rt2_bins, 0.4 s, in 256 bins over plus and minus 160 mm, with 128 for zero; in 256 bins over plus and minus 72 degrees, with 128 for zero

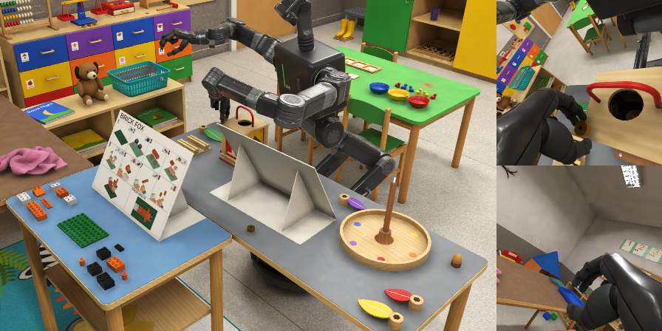R 514 -374 1070, 73 -22 -64, 61 -19 77, 26, tips 15 26 124, 24 67 126, 6 67 126, -10 41 66, -21 40 60. L 441 26 908, 0 0 -100, 57 82 0, 27, tips 14 -26 124, 24 -68 125, 6 -68 125, -10 -41 60, -22 -39 55. Base. Camera 1268 1744 1812, -41 -76 -51, -88 47 2

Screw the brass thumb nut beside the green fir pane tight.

0 128 128 128 128 128 128 185 128 128 128 128 128 128 128 128 128 128 128 128 128 128 128 127 128 128 128 128 146 180 129 129 128 128 128 128 128 127 128 128 129 130 128 128 130 128 128 128
